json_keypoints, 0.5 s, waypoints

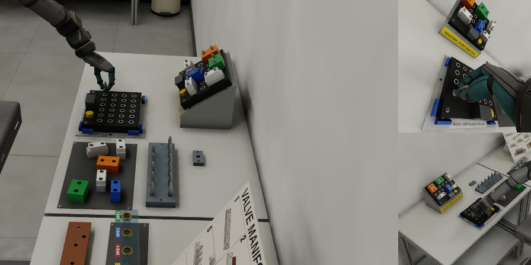R 414 262 56, 2 1 -100, 91 -42 2, 3, tips 13 31 104, 18 48 105, 3 45 105. Base. Camera 569 -1222 880, 8 83 -55, 100 -5 8
{"arm": {"points": [411.2, 261.4, 176.1, 403.8, 266.8, 55.9, 424.6, 257.1, 56.3], "thumb": [13.1, 30.7, 104.3], "index": [17.9, 47.6, 105.2], "middle": [3.4, 44.9, 105.0]}, "base": [0.0, 0.0, 0.000]}

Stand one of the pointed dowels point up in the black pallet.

{"arm": {"points": [410.8, 262.1, 172.2, 404.9, 266.0, 52.0, 423.0, 257.6, 52.5], "thumb": [13.6, 32.7, 103.8], "index": [17.9, 45.6, 104.7], "middle": [3.4, 45.9, 105.0]}, "base": [0.0, 0.0, -0.001]}
